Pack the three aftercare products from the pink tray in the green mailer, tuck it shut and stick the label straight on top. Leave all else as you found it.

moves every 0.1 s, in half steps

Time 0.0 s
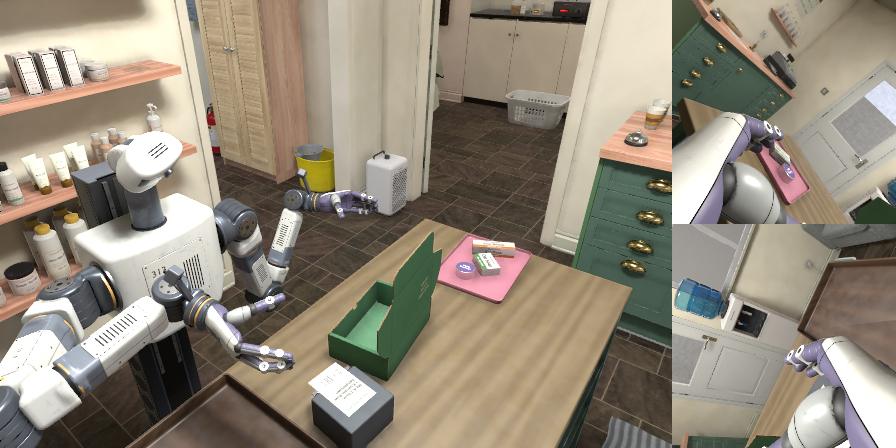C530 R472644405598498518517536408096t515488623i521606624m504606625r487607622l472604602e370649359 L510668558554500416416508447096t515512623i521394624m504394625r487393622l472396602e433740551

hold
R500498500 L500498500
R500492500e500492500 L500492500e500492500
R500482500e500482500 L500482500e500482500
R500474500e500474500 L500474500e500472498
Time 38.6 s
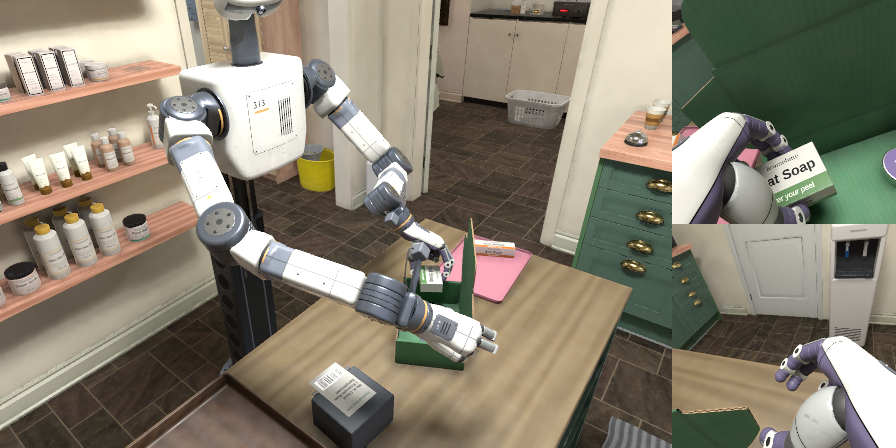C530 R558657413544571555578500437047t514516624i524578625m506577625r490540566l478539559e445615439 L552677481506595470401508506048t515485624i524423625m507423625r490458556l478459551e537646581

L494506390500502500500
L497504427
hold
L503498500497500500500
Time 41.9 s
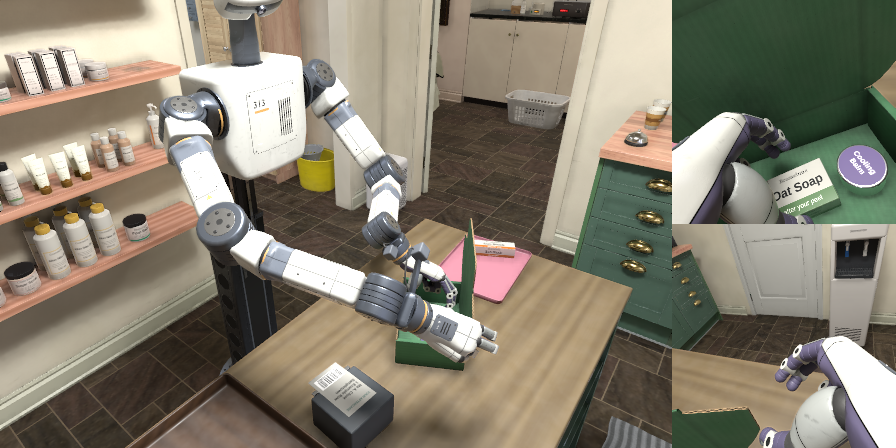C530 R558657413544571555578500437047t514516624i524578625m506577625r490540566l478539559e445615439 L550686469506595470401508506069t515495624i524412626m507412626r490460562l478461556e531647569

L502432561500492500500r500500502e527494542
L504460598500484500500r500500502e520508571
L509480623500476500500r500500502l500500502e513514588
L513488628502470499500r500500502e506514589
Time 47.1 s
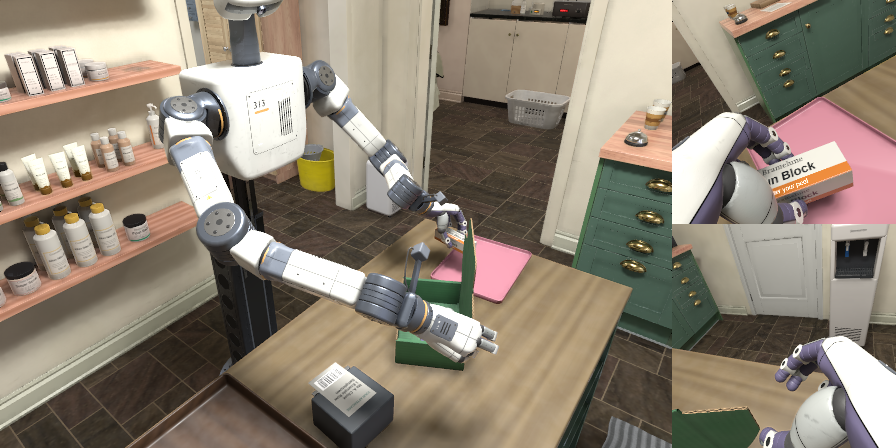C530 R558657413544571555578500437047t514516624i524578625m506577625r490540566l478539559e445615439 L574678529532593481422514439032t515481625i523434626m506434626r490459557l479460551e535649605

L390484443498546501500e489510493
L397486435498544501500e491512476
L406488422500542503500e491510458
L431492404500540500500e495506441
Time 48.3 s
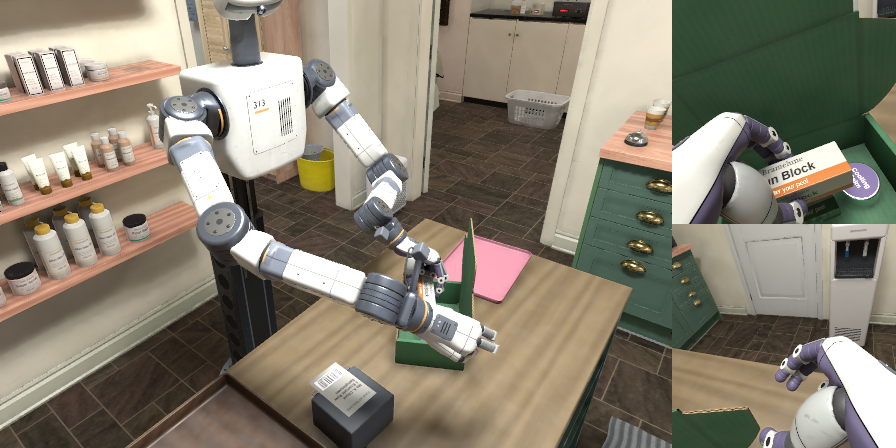C530 R558657413544571555578500437047t514516624i524578625m506577625r490540566l478539559e445616439 L548677467510593465401513506032t515481625i523434626m506434626r490458556l478459551e532645567

L503500469
L503500497498500501500
hold
L503498503
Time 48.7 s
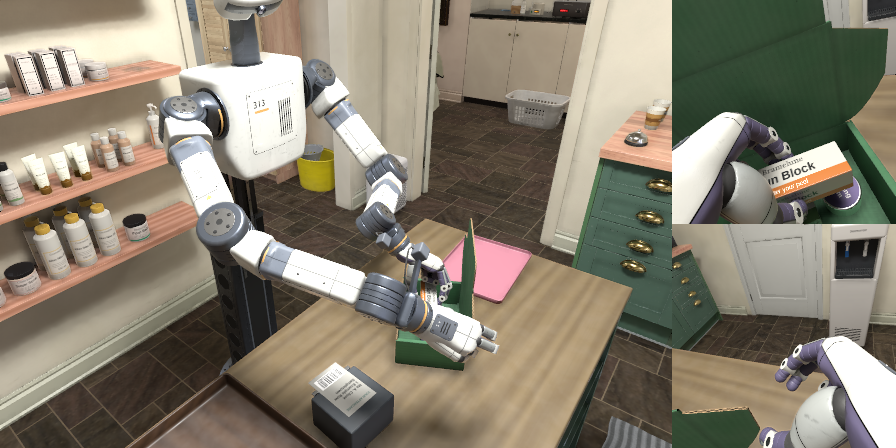C530 R558657413544571555578500437047t514516624i524578625m506577625r490540566l478539559e445615439 L548677463510593465401513508032t515481625i523434626m506434626r490458556l478459551e531644564

L504512499
L510534497
L512552495
L507556499
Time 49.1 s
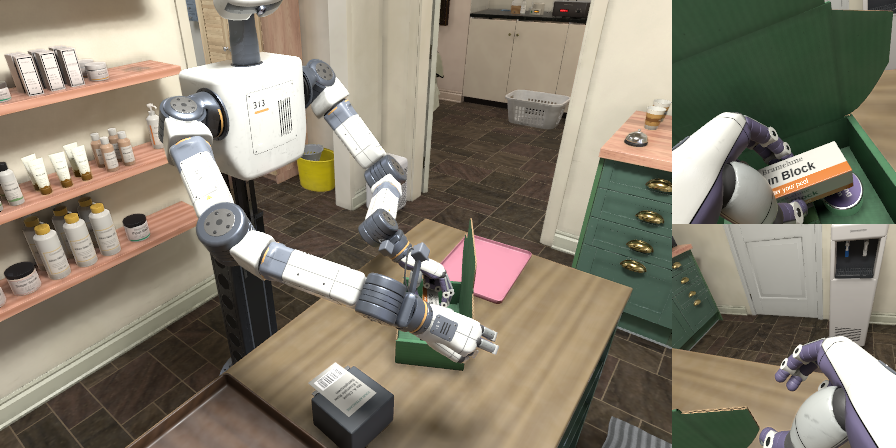C530 R558657413544571555578500437047t514516624i524578625m506577625r490540566l478539559e445616439 L550684462510593465401513508032t515481625i523434626m506434626r490458556l478459551e530645564

L501550502
L498538501
L499522498t502485497i500507498r500499499l500499500
L500510500
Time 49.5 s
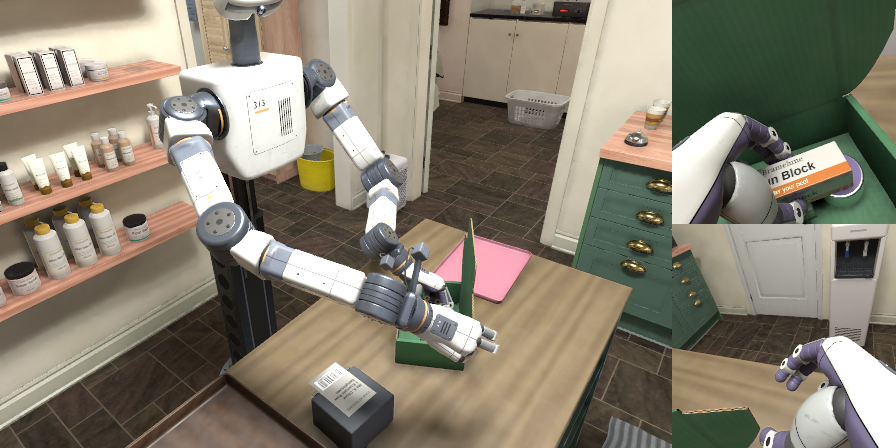C530 R558657413544571555578500437047t514516624i524578625m506577625r490540566l478539559e445616439 L550692462510593465401513508032t515481625i523434626m506434626r490458556l478459551e527647564

hold
hold
hold
L500500500t501489498i499505498m499505498
Lt500496500i500502500m500502500
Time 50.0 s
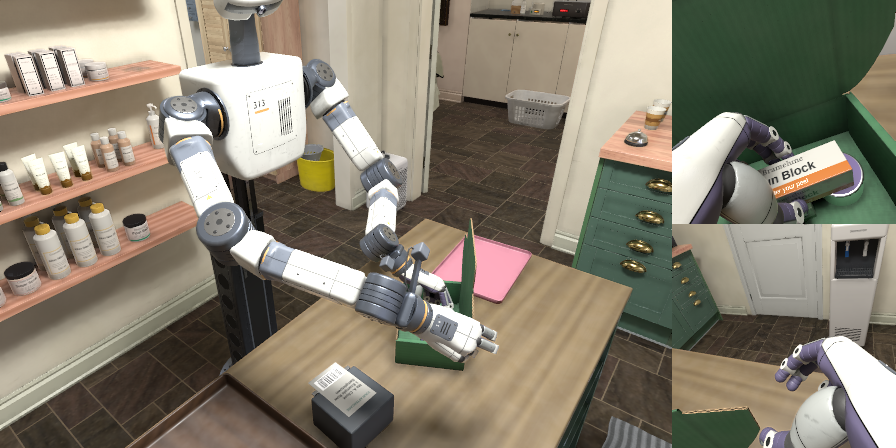C530 R558657413544571555578500437047t514516624i524578625m506577625r490540566l478539559e445616439 L550692462510593465401513508033t516481625i524434625m506434626r490457556l478458551e527647564

Lt500501500i500499500m500499500
Lt500503500i500497500m500497500
Lt500505500i500495500m500495500
Lt500507499i500488499m500488499r500502504l500502503
Lt500503500i500491500m500491500l501503505
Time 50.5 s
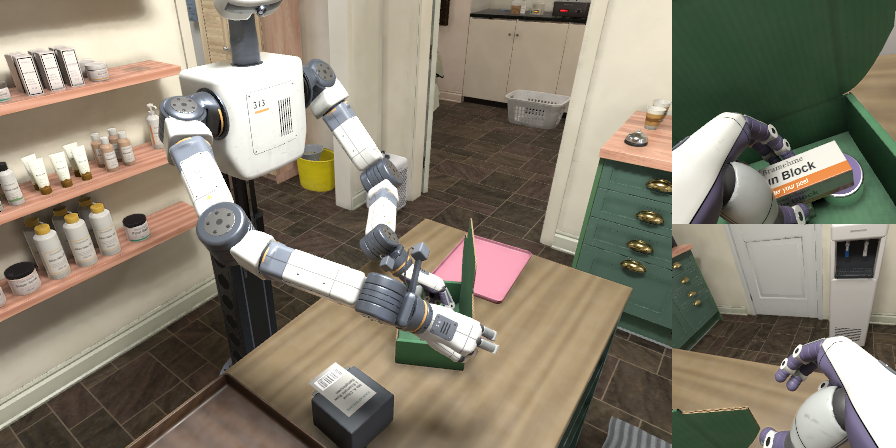C530 R558657413544571555578500437047t514516624i524578625m506577625r490540566l478539559e445616439 L550692462510593465401513508044t515486625i524428626m506428626r490457556l478458551e527647564

Lt500498500i500495500r500502507l501502506
Lr500501505
Lm500501500r500500504l500500504
Lr500500502l500501502
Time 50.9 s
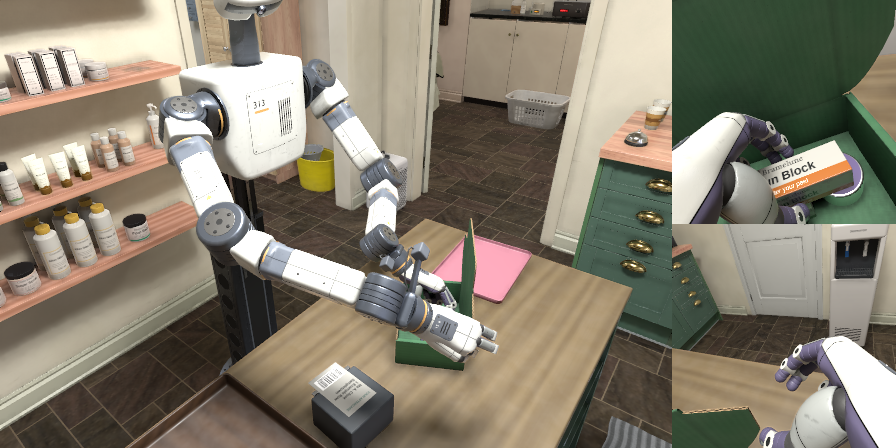C530 R558657413544571555578500437047t514516624i524578625m506577625r490540566l478539559e445616439 L550692462510593465401513508047t515484625i524423626m506422626r490459564l478461558e527647564

Lr500500502l500500502
L498494501r500500502
L496466501e514490501
L494436508r500500501e522486508
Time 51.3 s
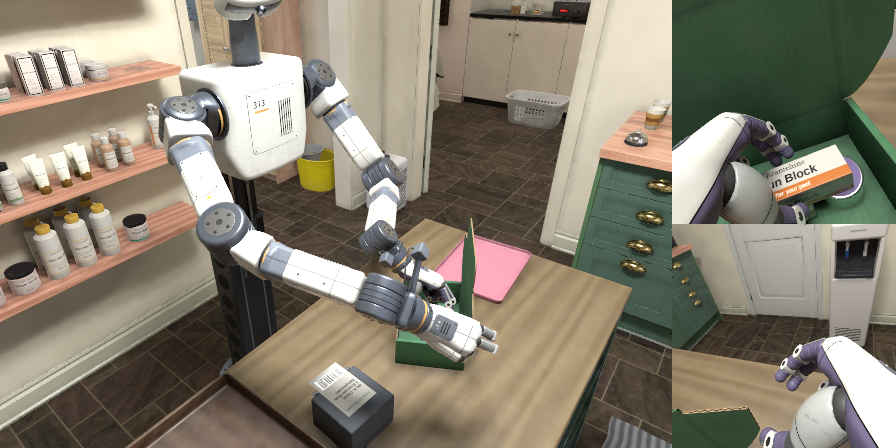C530 R558657413544571555578500437047t514516624i524578625m506577625r490540566l478539559e445616439 L549688462510593465401513508047t515484625i524423626m506423626r490459566l478461559e528647564

L497426534493500501500e529494538
L500434565485500504500e533506577
L505454597478500505500e532514617
L509470614472500507500e526514640
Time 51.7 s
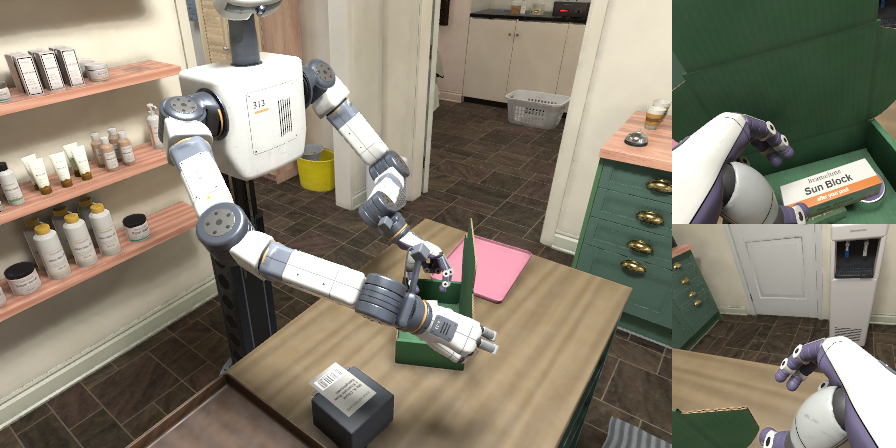C530 R558657413544571555578500437047t514516624i524578625m506577625r490540566l478539559e445616439 L549676476507589455401512506047t515484625i524423626m506423626r490460566l478461559e534647578

L512480623471500509500e518506656
L513480622471500509500e513490659
L524474616471500509500
L538468609468502508500
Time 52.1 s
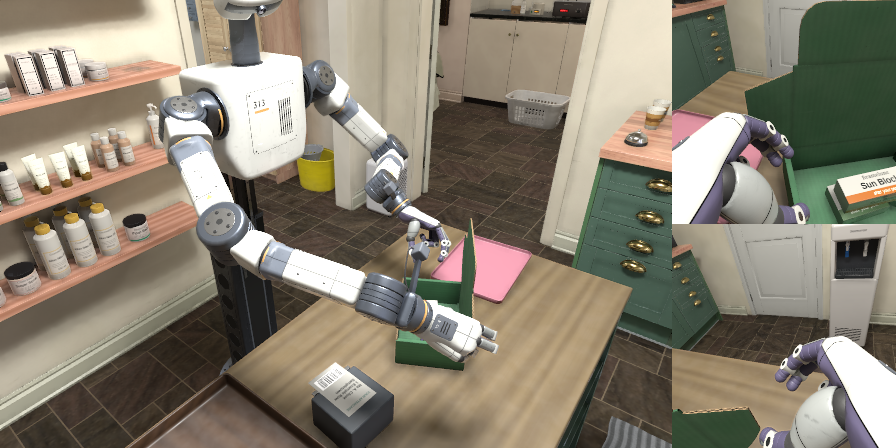C530 R558657413544571555578500437047t514516624i524578625m506577625r490540566l478539559e445615439 L553670500502578437400507504047t515484625i524423626m506423626r490460566l478461559e537646609

L560460588468502508500
L581454563468500508500e518432602
L599448537468500508500
L598450520472500507500
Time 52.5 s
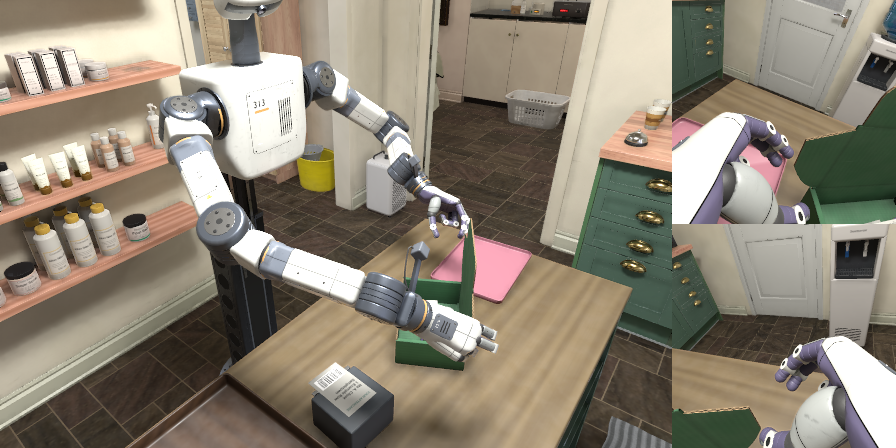C530 R558657413544571555578500437047t514516624i524578625m506577625r490540566l478539559e445616439 L570660511498562421400502504047t515484625i524423626m506423626r490460566l478461559e540633631

L566466510483500504500
L527486504
hold
hold
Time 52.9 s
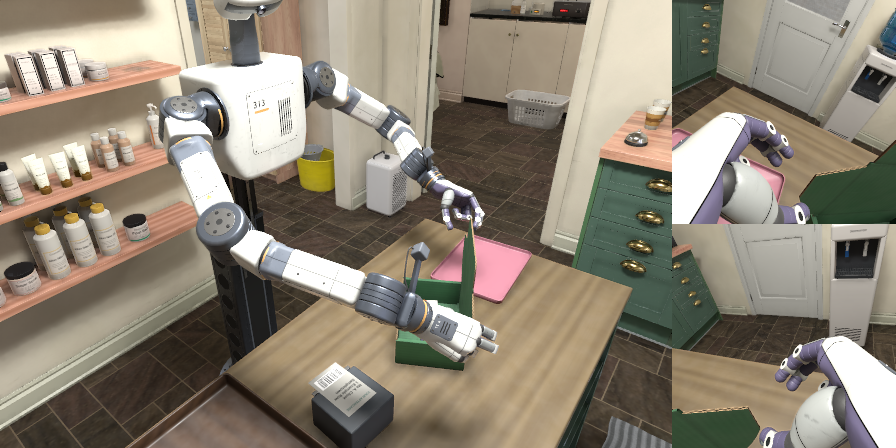C530 R558657413544571555578500437047t514516624i524578625m506577625r490540566l478539559e445616439 L576657512497558418400501504047t515484625i524423626m506423626r490460566l478461559e542629634

hold
hold
hold
L499504498
hold
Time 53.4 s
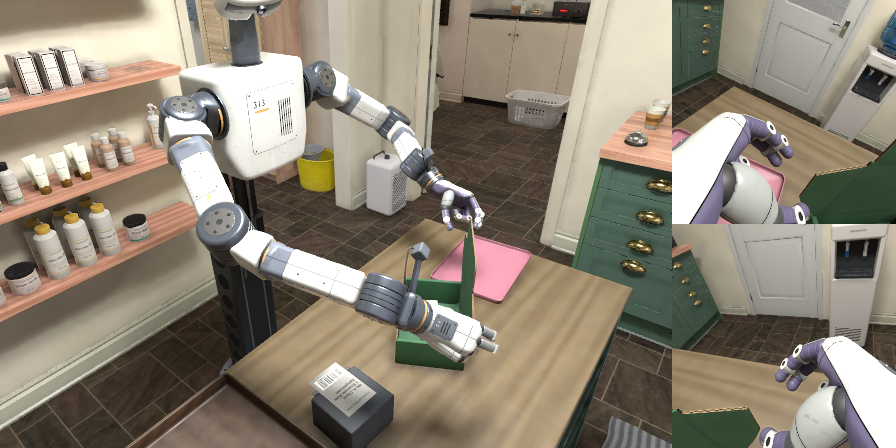C530 R558657413544571555578500437047t514516624i524578625m506577625r490540566l478539559e445615439 L575658511497558418400501504047t515484625i524423626m506423626r490460566l478461559e541630634

hold
hold
R505504519t501505500i500496500m500496500 L500504482500500503500t500495500i499506500m500506500
R511508535500498500500 L501506463
R511512538i500496500m500496500 L498508457498498501500t500495500i500506500m500506500
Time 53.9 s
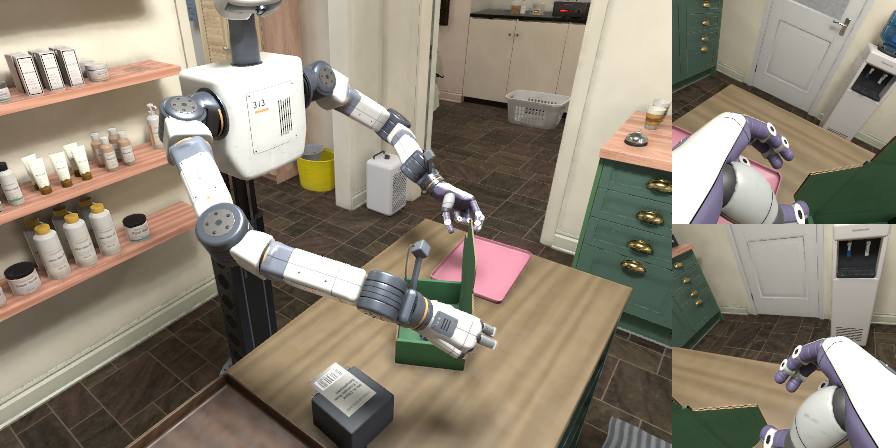C530 R559658417544571555578500438041t515519624i524575625m506574625r490540566l478539559e444616439 L575658508496557418400500504039t516481625i524427626m506427626r490460566l478461559e542632630

R510510531t500504500i500496500m501496500 L497508466t499495500i500506500m500506500
R506510526t500504500i500496500m501496500 L497508474t499495500i500506500m500506500
R506506526i500496500m500496500 L496508477t500495500i500506500m500506500
R505508525t500504500i500496500m500496500 L496508477t500495500i500506500m500506500
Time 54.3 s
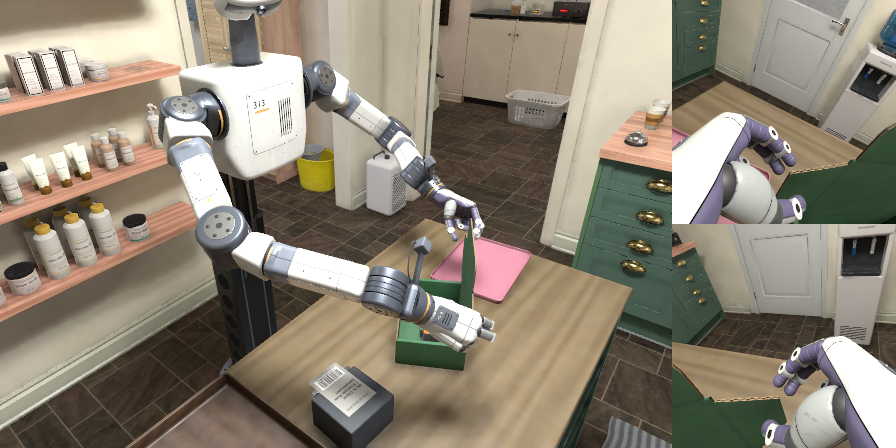C530 R560660422544571556579500438032t515523624i524570625m507569625r490540566l478539559e444618440 L575660502497557418400500503027t515476625i524434626m506434626r490460566l478461559e541636624

R505508522t500504500i500496500m500496500 L498506478t500495500i500506500m500506500
R504506515t500504500i500496500m500496500 L500504484t500494500i500506500m500506500
Rt500504500i500496500m500496500 Lt500494500i500506500m500506500
Rt500504500i500496500m500496500 Lt500494500i500506500m500506500
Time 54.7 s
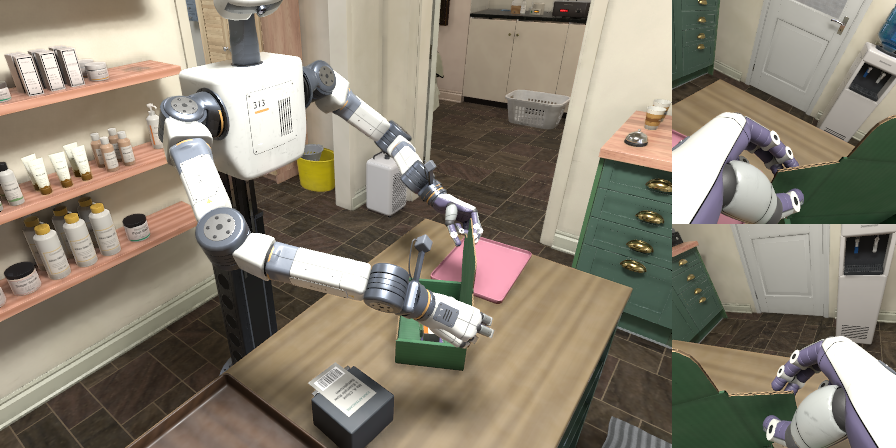C530 R561661425544571555579500438023t515527624i524566625m506565625r490540566l478539559e443619440 L575661499497557418400500503014t515469625i524441626m506441626r490460566l478461559e541638621

Rt500504500i500496500m500496500 Lt500494499i500506499m500506499
Rt500504500i500496500m500496500 Lt500494499i500506499m500507499
Rt500504500i500496500m500496500 Lt500495500i500505500
Rt500504500i500496500m500496500 Lt500496500m500501499
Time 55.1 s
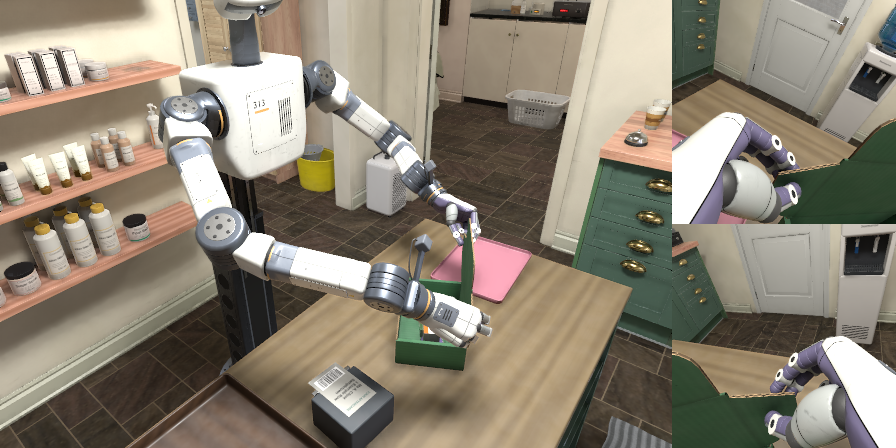C530 R561661426544571556579500438013t515532624i524561625m506560625r490540566l478539559e443619440 L575661499497557418400500503001t515463624i524448625m507447626r490460566l478461559e541638621

Rt500504500i500496500m500495500 Lt500497499i499500499m500502498
Rt499504500i500496500m500495500 Lt501491496i499503498m499505497r500500498l501500498
Rt499504500i500496500m500495500 Lt502485494i498506497m499509496r500500497
Rt499500500i500496500m500501500 Lt502485494i498507497m499509496l501500497
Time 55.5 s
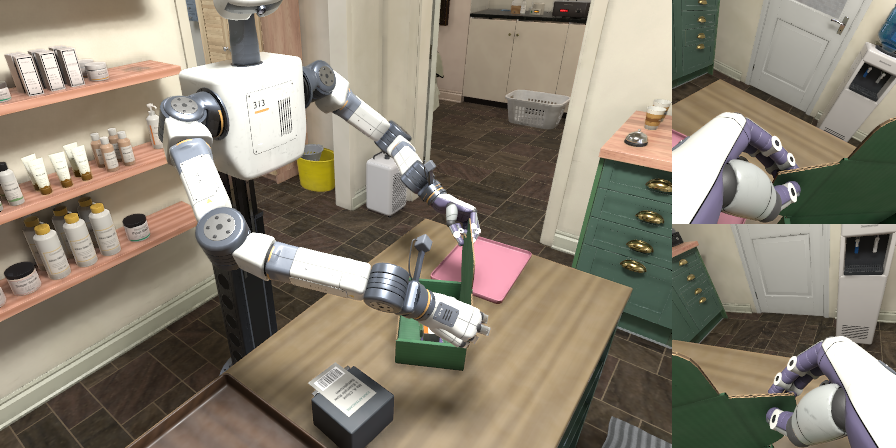C530 R561661425544571556579500438006t515535625i524556625m507556626r490540566l478539559e443619440 L575661499497557418400500503000t515462624i523448625m506447625r490460564l479460558e541638621

R497500500i500496500 L497500500500496500500m499510495r500500497e502500496
R485500504500506500500i500496500 L482502500501470502500r500500497l500500498e476536471
R474502509500512500500t501508498i499499499m499495498 L463502499501442502500t502485495m499509496l500500498e446574435
R465502514500522500500t502514496i499497498m499491497r500500498l501501498e441500476 L452502496500432500500r500500497l500500498e431584411
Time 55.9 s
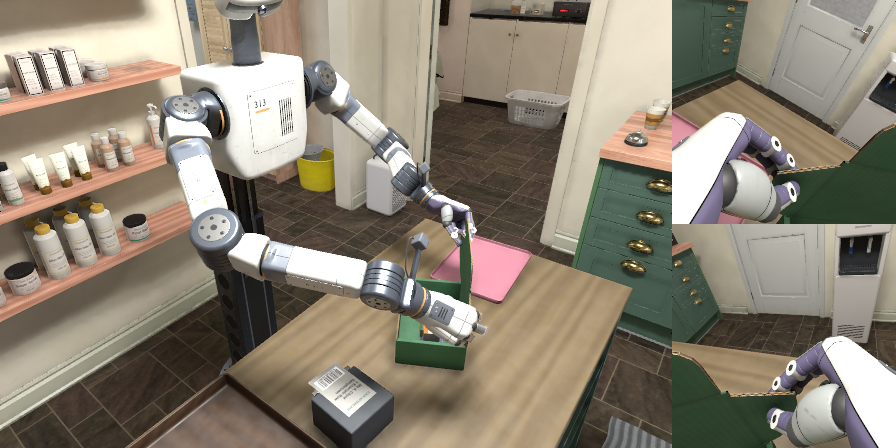C530 R559661426546571553576500435004t515536624i524552625m506558626r490540566l478539559e439618438 L572661499513557419401499484000t515461624i523449624m506447626r490460561l479460555e536645616

R463504518500530500500t502518493i498495497m499488495r500500497l501501497e441506482 L453502490500436500500e434572402
R470504523500536500500t501510497i499497499m500491497e447518492 L457502486500446500500m499511494r500499497l500499498
R479504531503540500500t502510497i499496499m500490496r500500497l501500498 L465504483500454500500
R486504533503542500500t503510496i499495498m499488495r500500497l500500498 L471504480500460500500t504487495m499514493r500499498l500499498
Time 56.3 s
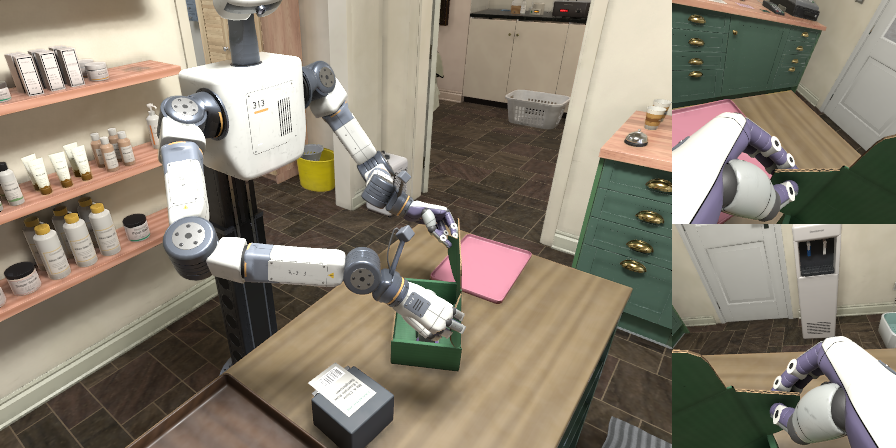C530 R552661429557571541558500419000t514541623i523553625m507557626r490540563l479540556e428622436 L565661498543557430415500448000t514460623i523449625m506446626r490459558l479460553e525656598

R489504527502536499500t503511496i498492497l500500498 L476504481500468500500
R496502517502522499500r500500497l500500498 L486504486500482500500m500512494r499499498l500499498
Ri498492496l500501498
Rt502512495m500492496r500501497l500501498
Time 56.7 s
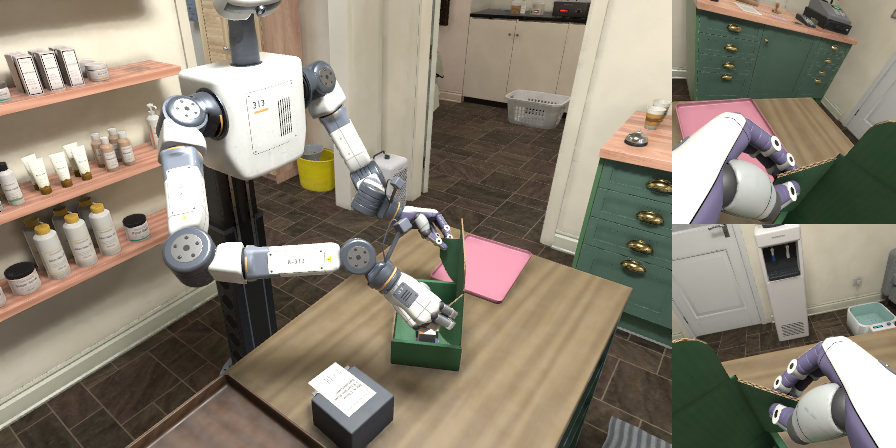C530 R551661431564571531543500410000t515541623i523553625m506554625r491540559l479540554e426628439 L562661496553557437424500435000t515461624i523448625m507448625r490458556l478458551e520659588

hold
Lt501485494m498509495r500499500
Rr499501499l500501499
R499504511500508500500 L494504492501494502500t500492498i500503499m499505498
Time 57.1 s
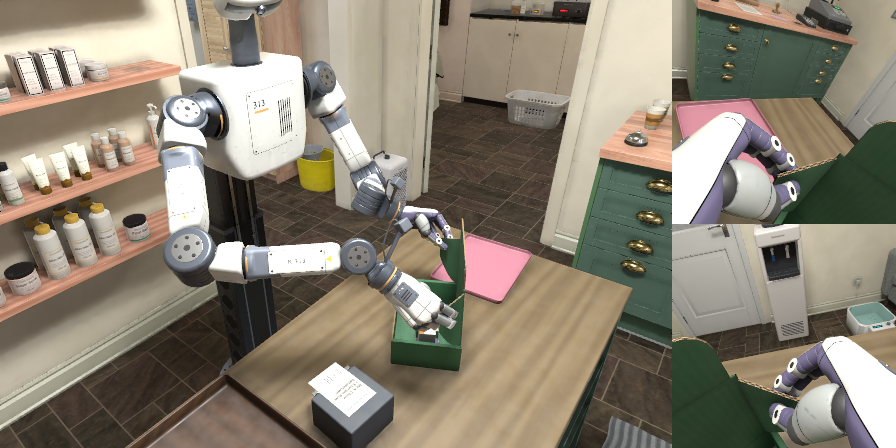C530 R551661431564571530543500410000t515541623i523553624m507554625r490541557l478541552e426628439 L562661496553557438424500435000t515461624i523448625m506448625r490457556l478458551e520659588

R491508523500526500500 L483506483501480502500t500499500i500501500m500501500r500501500
R485510536500540500500r500501499l500501499e507546536 L471510475499476498500t500502500i500498500m501498500r500501500
R485512538502548499500e517550543 L466516471495486494500t500504500i500496500m501496500
R491512536503548497500 L463520468491498492500t500510500i501489500m501488499r500501502l500501501e481504480
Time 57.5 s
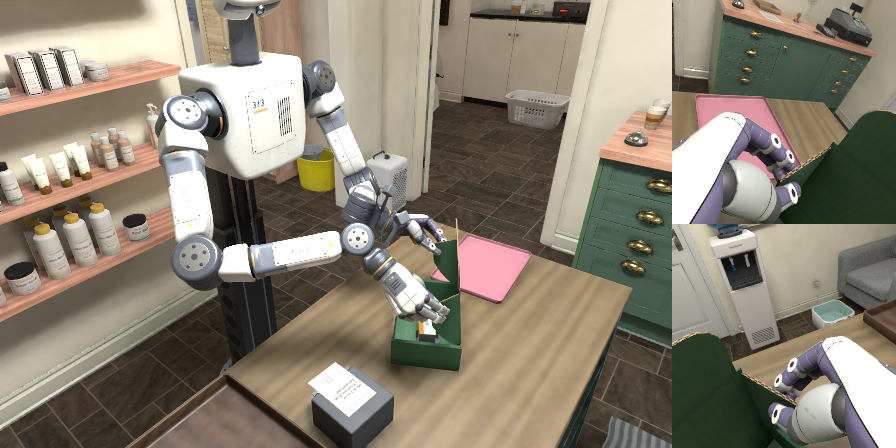C530 R548662436571570511516499401000t516541623i523554625m507553625r490542556l478542551e427636445 L557663492562554443432500426006t515464624i524443626m508445625r490458556l478458551e514660580

R495512538502546499500 L458520465490508491500t500522500i501483499m501478499r500500504l500501503
R497512537500538500500 L459516466489510491500t500518500i500479498m499477499r500499505l501502506
R498514533501528502500t500512496i499490496m499494497r500501500 L467514473489510491500i499481497m499486500r500501506
R492518525502518499500 L474518485491510492500i497487497r500500504l500501502
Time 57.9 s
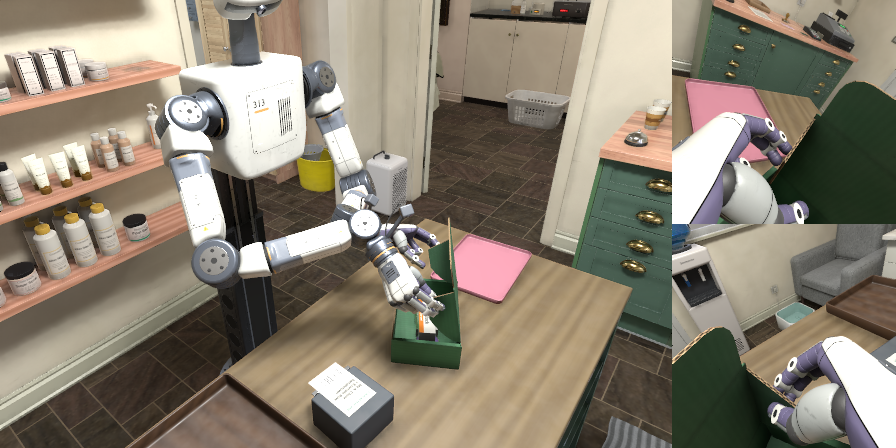C530 R547663441573568494492499400000t517540623i523555625m506553625r490542556l478542551e433643454 L549665486562546436428499430050t515483624i524416624m507421625r490459562l479461556e511661578

R481528518501510494500 L473526496494510492500i497495499m499500501l500500502
R470540514499504490500 L470532507496508495500i498501500r500500502
R465550508498504486500t498512495 L468536511499508498500i501507502m499504500r500500502
R467558504500506484500e455526514 L473540515498512501500i502509502l500500502e498508535
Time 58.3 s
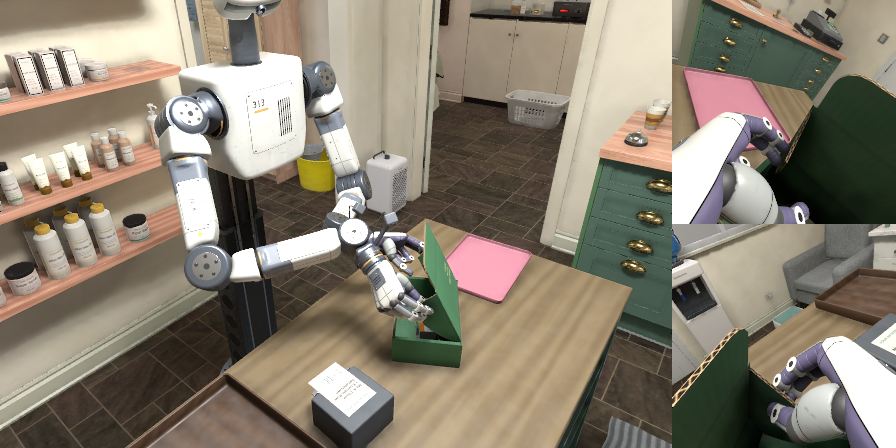C530 R541669443579561489487499401000t517540623i524554624m506553625r490543556l478542551e427648457 L543672488559542432424500434050t515484624i523415624m506422626r490459565l478461558e508663583

R472560500499508483500e463524518 L480540517500516500500i501508502m500504499r500501501e509504545
R479558497500510484500e471522522 L487538519500518500500i501509501m500501500r500501501e513500549
R485554497498510486500e481522524 L493534516500520500500i500507501m500499500l501500501
R490542498499508490500 L500520528501528502500i501506500
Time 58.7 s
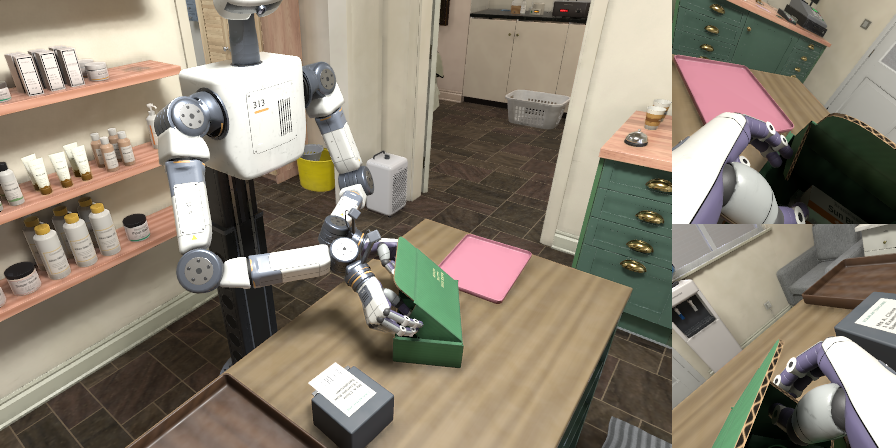C530 R536678442585550483480500402000t516540623i524553624m506554625r490543556l478542551e420652460 L540679491550542424416500445046t515484624i523423626m506423625r490460566l478461559e510663592

R494528499 L509496552505544503500
L515470571508556506500e589440642
R502510499i498493498 L509446570509560511500i500501500e601416637
L500424547510556518500i500498500e596408600
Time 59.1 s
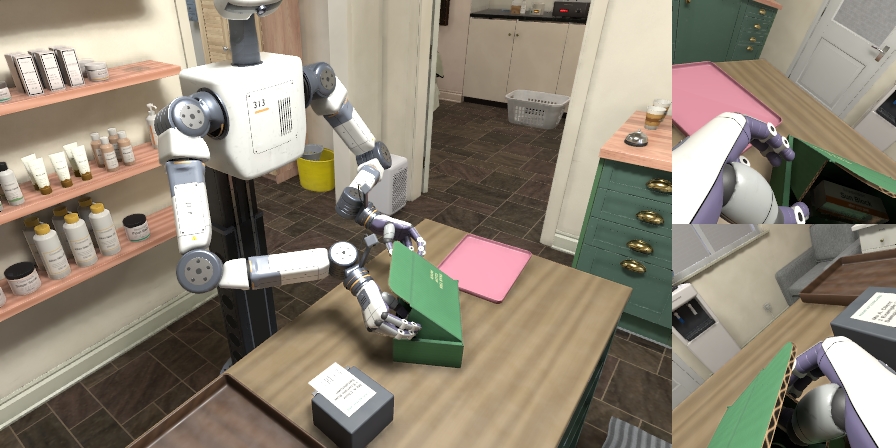C530 R536679442585549482479500402000t515540623i524552624m506554625r490543556l478542551e420653462 L540672504516548414402496479045t515484624i524426625m506423625r490460566l479461560e525653616

L487404513513550525500i500497500e589412551
L481404474516546531500e583426496
L480422439516544531500e576444450
L482448419514540530500e562460425
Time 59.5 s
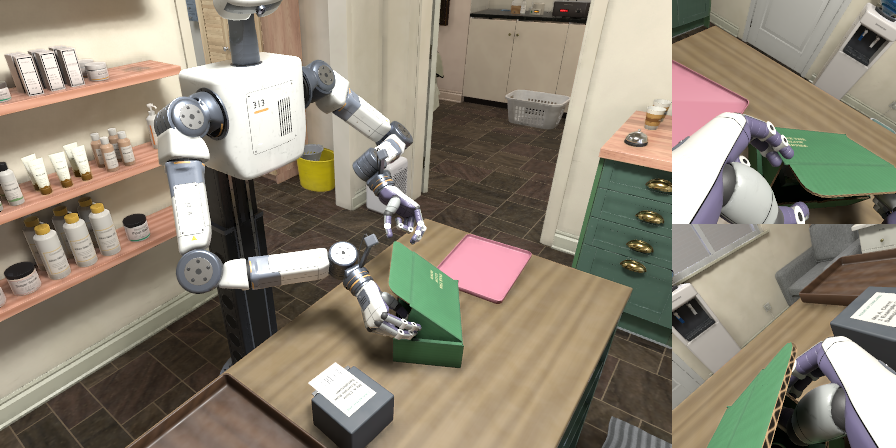C530 R536679442585549482479500402000t515540623i523552625m506554625r490543556l478542551e420653462 L535655498479556420403477510046t515483624i524423625m506423625r490460566l479461560e542638619

L486472415513534525500
L489496428510524518500
L496518449505512509500
L498524470
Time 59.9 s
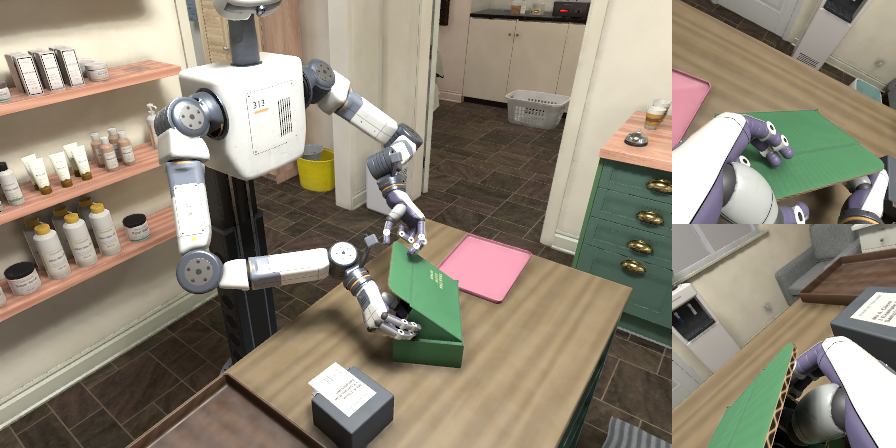C530 R536679442585549482479500402000t515540623i523552625m506554625r490543556l478542551e420653462 L532655485462557427408466521046t515483624i524423625m506423625r490460566l479461560e548636605

L501516486
Rt498513496
hold
hold
Rt499510496i499494497m499495497 L501504502500498500500t500505500i500495500m500495500
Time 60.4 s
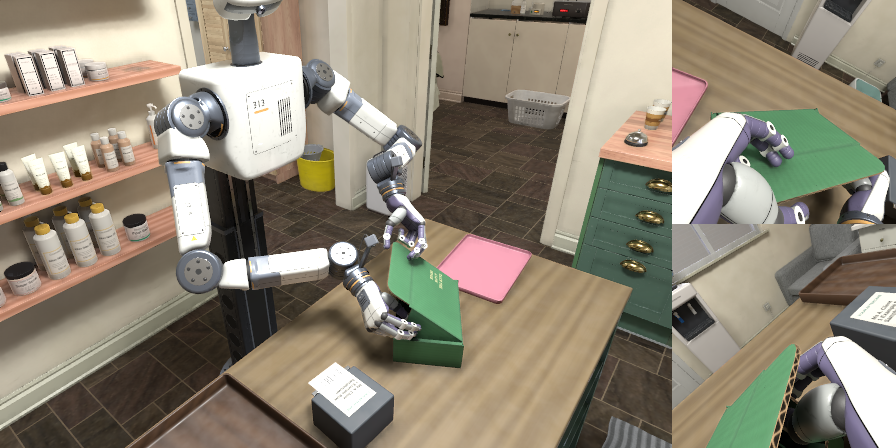C530 R536679442585549482479500402000t515540624i523552625m506554625r490543556l478542551e420653462 L532656484462557427408466521046t515483624i524423625m506423625r490460566l479461560e547637604

Rt500504499i499498499m500498499 L503506503501496502500t500515500i500485500m500483500
Rt500499500i500501500m500501500 L505510503502496506500m500481500
R499506498t500497500i500503500m500503500 L511514501505498512500t500510500m500487500
R479506497t500495500i500505500m500505500 L514514501505500512500m500498500
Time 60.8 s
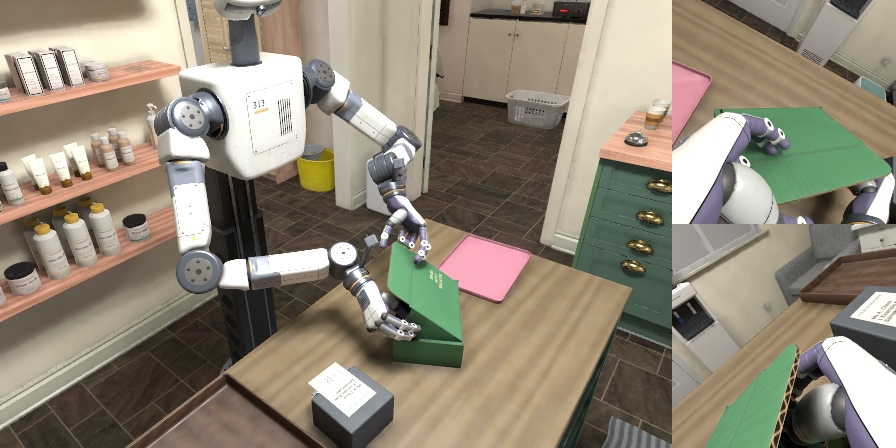C530 R536679442585549482479500402002t515538624i523554625m506555625r490543556l478542551e419653462 L533658485461557427409462519076t515497624i524409626m506405625r490460566l479461560e547637604

R455502493t500484500i500516500m500516500r500498504l500500502 L511512501505502509500m500503500
R439490470t500476500i500524501m500522500r500499504l501498505 L504512502
R438476450498500501500m500519500r500497504l501497506e437474462 L496510501500500497500m499502500
R434458449499494511500t500489500r500499505l500499503e434456446 L486518502495498488500
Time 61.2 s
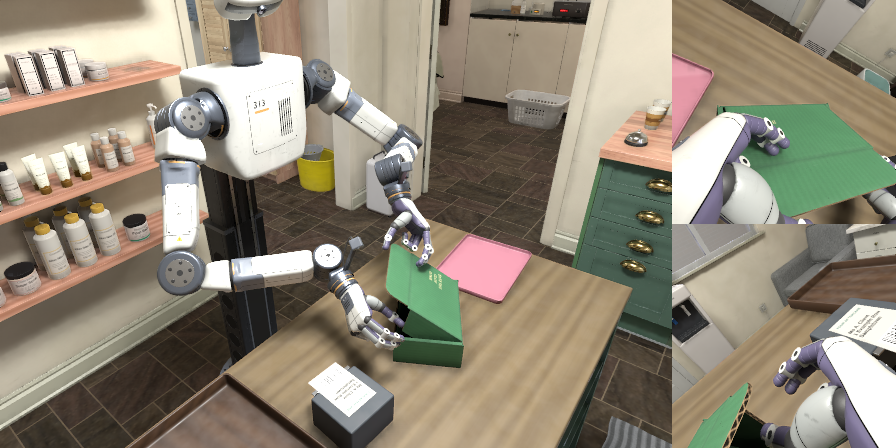C530 R525678437585550482479500402044t515517624i523575625m506575625r490541560l479540555e409651457 L535660485459557429410460519076t515498624i524408625m507408625r490460566l479461560e547636605

R434446464499486521500r500499505l500500502e434442440 L477530504492498481500m498501500
R441434492500480534500l500500502e450436440 L470546504492498468500
R454430520499476543500t500501500e475438445 L463558505494500458500
R478434549499474545500r500500502e514452457 L463566505497500456500e454544502
